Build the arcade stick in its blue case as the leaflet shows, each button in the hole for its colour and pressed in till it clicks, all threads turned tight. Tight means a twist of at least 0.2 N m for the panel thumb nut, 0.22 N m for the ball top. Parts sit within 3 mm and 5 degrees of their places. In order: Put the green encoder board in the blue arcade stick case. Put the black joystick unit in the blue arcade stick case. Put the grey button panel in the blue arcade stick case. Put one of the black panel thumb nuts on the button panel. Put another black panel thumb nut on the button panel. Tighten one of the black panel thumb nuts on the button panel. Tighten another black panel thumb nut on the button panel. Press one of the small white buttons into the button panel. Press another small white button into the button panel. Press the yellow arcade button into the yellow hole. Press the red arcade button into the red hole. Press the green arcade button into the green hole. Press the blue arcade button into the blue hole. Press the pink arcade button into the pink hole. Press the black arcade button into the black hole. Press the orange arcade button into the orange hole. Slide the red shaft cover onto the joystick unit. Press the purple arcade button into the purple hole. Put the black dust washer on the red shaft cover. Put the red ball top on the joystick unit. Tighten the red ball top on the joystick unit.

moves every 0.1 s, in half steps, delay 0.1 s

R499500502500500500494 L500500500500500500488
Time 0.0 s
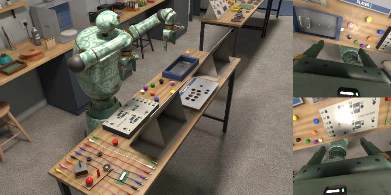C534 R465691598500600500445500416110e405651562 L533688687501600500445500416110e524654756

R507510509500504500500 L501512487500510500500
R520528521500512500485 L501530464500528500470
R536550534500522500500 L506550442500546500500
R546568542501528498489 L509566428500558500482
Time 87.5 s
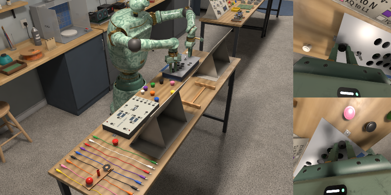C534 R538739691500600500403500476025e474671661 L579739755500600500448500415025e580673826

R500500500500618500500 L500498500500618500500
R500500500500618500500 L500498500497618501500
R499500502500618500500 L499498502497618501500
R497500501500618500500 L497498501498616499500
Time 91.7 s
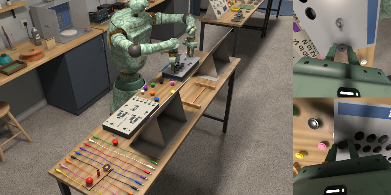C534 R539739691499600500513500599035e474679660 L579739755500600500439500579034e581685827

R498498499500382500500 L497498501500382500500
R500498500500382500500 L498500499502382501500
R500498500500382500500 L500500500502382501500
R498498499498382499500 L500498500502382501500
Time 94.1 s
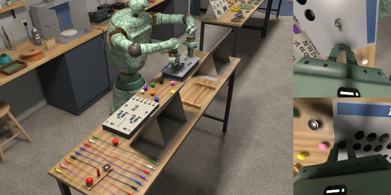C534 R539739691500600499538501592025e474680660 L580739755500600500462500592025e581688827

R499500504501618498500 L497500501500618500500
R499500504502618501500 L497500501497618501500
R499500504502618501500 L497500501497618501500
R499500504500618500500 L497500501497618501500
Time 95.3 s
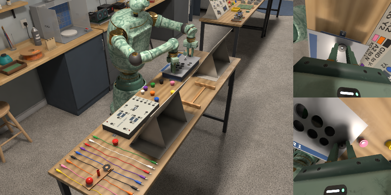C534 R539739691500600499525499403025e474696661 L580739755500600500586500449025e577707824

hold
R500500504501450498510 L499500502500450500510e502492505
R500500504501402498509 L499500502500402500509
R499500502500382500500 L499500502500384500500
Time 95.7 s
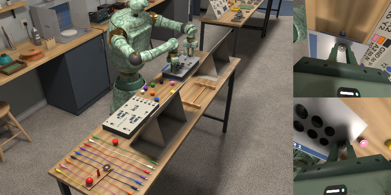C534 R539739691500600500537500407035e474695661 L579739755500600500592500460026e578707824

R498498499500380500500 L497496501500382500500
R498498499500384500500 L499496502500382500500
R500498500500382500500 L500498500502380501500e507470505
R500498500500382500500 L500498500502382501500
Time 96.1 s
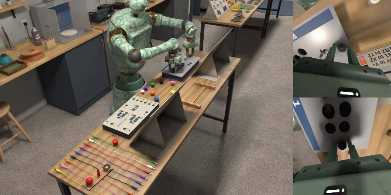C534 R539739691500600500595500469034e474689660 L579739755500600500589500545034e580699826

R500498500500382500500 L498498499500382500500
R497496501500384500500 L499498502501384498500
R497496501501384498500 L499498502503384499500
R500498500501382498500 L500498500500382500500
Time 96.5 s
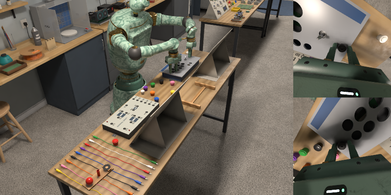C534 R539739691499600500585501553034e474684660 L579740755500600500522500598034e581692827

R500500500498382499500 L498498499500382500500
R500498500498382499500 L499498502500384500500
R500496500500384500500 L499496502502384501500
R498498499500384500500 L498496499502384501500
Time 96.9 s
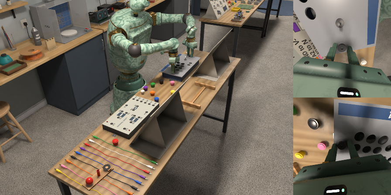C534 R539739691500600499512501599034e474679660 L579740755500600500439500579034e581685827

R498498499500382500500 L498498499500382500500
R499498502500382500500 L500498500500382500500
R499498502500382500500 L499498502500382500500
R500498500500382500500 L499498502502382501500
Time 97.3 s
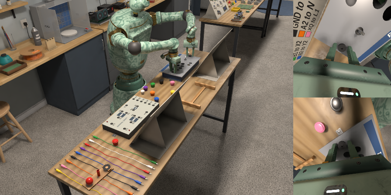C534 R539739691500600500432500573034e475675661 L579739755500600500400500504034e581679827

R498498499500382500500 L498498499502382501500
R500498500500384500500 L498498499500384500500
R499498502500384500500 L499498502500384500500
R499498502500382500500 L499498502502382501500
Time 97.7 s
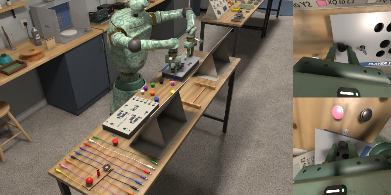C534 R539739691500600500400500494034e475671661 L579739755500600500434500425034e580672826

R500498500500398500466 L500498500502398501466
R498500499500480500500 L498498499500480500500
R500498500500568500500 L499498502498568499500
R500498500500610500500 L499500502498610499500
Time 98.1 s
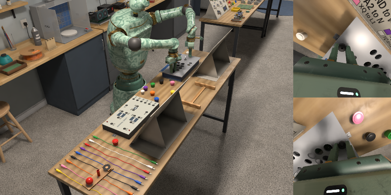C534 R538739691500600500420500440024e475669662 L579739755500600500486500401023e579667825

R500498500501618498500 L499500502498620499500
R500498500501618498500 L499500502500618500500
R500498500500618500500 L499500502500618500500
R499500502500618500500 L499500502499618502500
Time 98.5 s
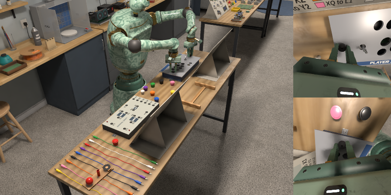C534 R539739691500600500402500520024e475672661 L579739755500600500416500445023e581674826

R499500502500618500500 L499500502499618502500
R499500502500618500500 L497500501497618501500
R499500502500616500500 L497500501497616501500
R499500502500616500500e499526497 L497500501498618499500
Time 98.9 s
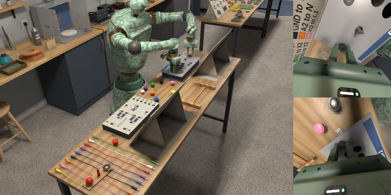C534 R539739691500600500453500589024e474676661 L579739755500600500405500530023e581681827

R499500502500618500500 L497500501500618500500
R499500502500618500500 L497500501500616500500
R499500504500616500500 L497500501497616501500
R499500504500618500500 L497500501497618501500
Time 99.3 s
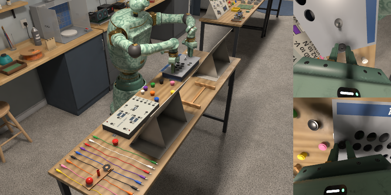C534 R539739691500600500538500592024e474681660 L580739755500600500462500592023e581687827

R499500504500618500500 L497500501497618501500
R499500504500616500500 L497500501498618499500
R499500504502618501500 L497500501498618499500e495540496
R499500504502618501500 L497500501499618502500
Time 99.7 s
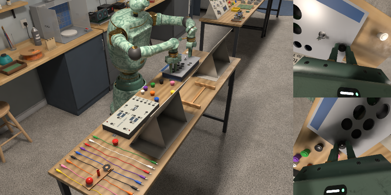C534 R539739691500600499596500529024e474685660 L580739755500600500547500588023e580694827

R499500504500618500500 L497500501499618502500
R499500504500616500500 L497500501497616501500
R499500504500618500500 L497500501497618501500
R499500504501618498500 L497500501497618501500
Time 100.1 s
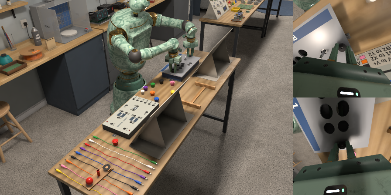C534 R539739691500600499584500445024e474691660 L580739755500600500598500520023e579701825

R499500504501610498500 L497500501499610502500e488538491
R500500504500568500500 L497500501499570502500
R499500504500526500500
hold
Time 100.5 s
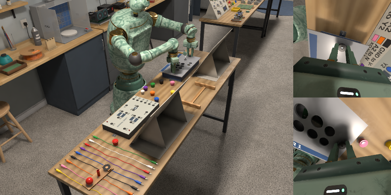C534 R539739691500600499525499403024e474695661 L580739755500600500586500449023e577708823

hold
R500500504500452500511 L497500501500454500511
R500500504500404500500 L497500501500406500500
R500500504500384500500 L499498502500388500500
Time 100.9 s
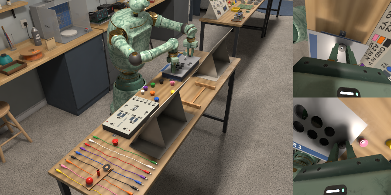C534 R539739691500600499535499406024e474695661 L579739755500600500591500459033e578707824

R499498502500386500500 L499498502500388500500
R498498499500388500500 L500498500500388500500e506472507
R498498499500390500500 L500498500500388500500
R498498499500388500500 L499498502500388500500
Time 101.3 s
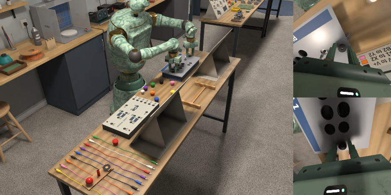C534 R539739691500600500593500464035e474689660 L579740755500600500591500540034e579700826

R500498500500386500500 L499498502500386500500
R500498500500388500500 L500498500502388501500
R500498500500388500500 L500498500502388501500
R498498499501388498500 L500498500500388500500
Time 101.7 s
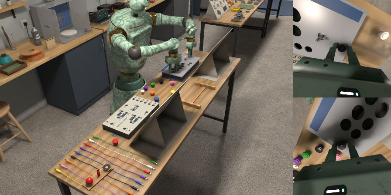C534 R539739691500600500589501546035e474684660 L579740755500600500531500595034e581693827

R497498501501388498500 L497498501501388498500
R497498501500386500500 L497498501502386501500
R500498500498388499500 L500498500502390501500
R500500500500390500500 L500498500500390500500
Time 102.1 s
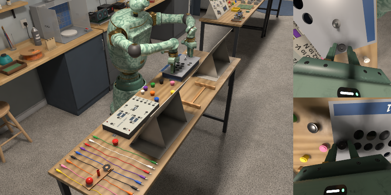C534 R538739691500600500525500597035e474679660 L579740755500600500449500586034e581686827

R500498500500388500500 L497498501500388500500
R499498502500388500500 L499498502502388501500
R499498502500388500500 L499498502502388501500
R500498500500388500500 L500498500501388498500
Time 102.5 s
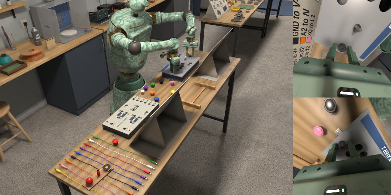C534 R539739691500600500445500583035e475675661 L579740755500600500402500520034e581680827

R498498499500388500500 L500498500501388498500
R497498501500388500500 L498498499500388500500
R499498502500388500500 L497498501500388500500
R500498500500388500500 L499498502500388500500
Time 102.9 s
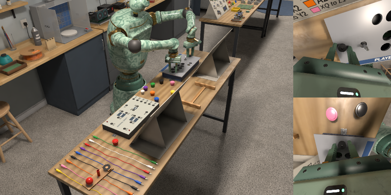C534 R538739691500600500401500515035e475672661 L579740755500600500420500440034e580673826

R500498500500388500500 L499498502500388500500
R500500500500388500500 L499498502500390500500
R498500499500388500500 L498498499500388500500
R498498499500388500500 L498498499500388500500
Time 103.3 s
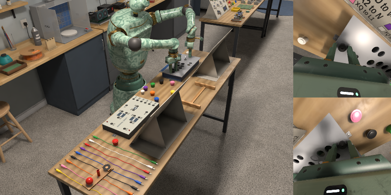C534 R539739691500600500423500436035e475669662 L579739755500600500490500400034e579667825

R499498502500396500466 L500498500500396500466
R499498502500434500500 L499500502500434500500
R499500502
hold
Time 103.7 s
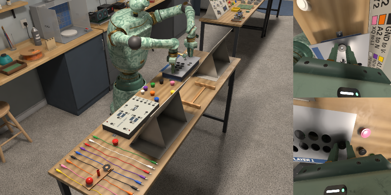C534 R539739691500600500482500402024e475667663 L579739755500600500557500418025e578661823

hold
hold
R499500502500544500500 L499500502500544500500
R499500502500586500500 L499500502500586500500
R499500502500602500500 L499500502499602502500
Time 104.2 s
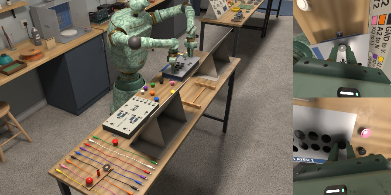C534 R539739691500600500471500404024e475667663 L579739755500600500547500412025e578662824

R499500502500604500500 L499500502499604502500
R499500502500606500500 L497500501500606500500
R499500502500606500500 L497500501498606499500
R499500502501606498500 L497500501498606499500
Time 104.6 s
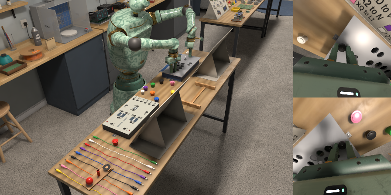C534 R539739691500600500413499451024e475669662 L579739755500600500473500404025e580669825

R499500502501606498500 L499500502500604500500
R499500502501606498500 L499500502499604502500
R499500502501606498500 L499500502499604502500
R499500502500604500500 L500500500500604500500
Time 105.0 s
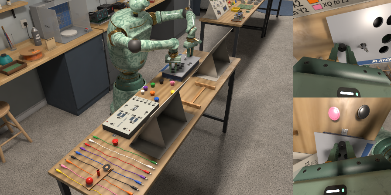C534 R539739691500600499404500527024e475672661 L579739755500600500413500451024e581675827

R501500503502604501500 L500500500498606499500
R501500503503604499500 L498500499498604499500
R501500503501606498500 L498500499498604499500
R499500502500604500500 L498500499498604499500
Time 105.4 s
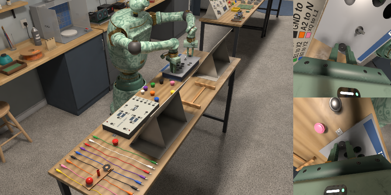C534 R538739691500600500450500587024e474675661 L580739755500600500404500527023e581681827

R501500503500604500500e499526497 L498500499497604501500
R501500503501604498500 L497500501499604502500
R501500503501604498500 L497500501499604502500
R499500502500604500500 L496500500497604501500
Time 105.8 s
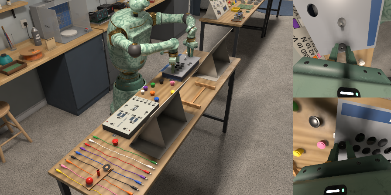C534 R538739691500600500526500597024e474680660 L580740755500600500450500587023e581687827

R499500502500602500500 L496500500497600501500
R499500502500584500500 L496500500500582500500
R499500502501564498500 L496500500500564500500
R499500502501554498500 L497500501499556502500
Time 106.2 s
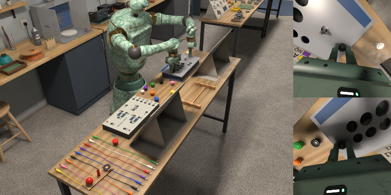C534 R539739691500600500583501556024e474684660 L580740755500600500519500598023e581692827

R499500502500554500500 L497500503499554502500
R499500502500554500500 L497500503499552502500
R499500502500554500500 L497500503500552500500
R499500502500552500500 L497500503499552502500
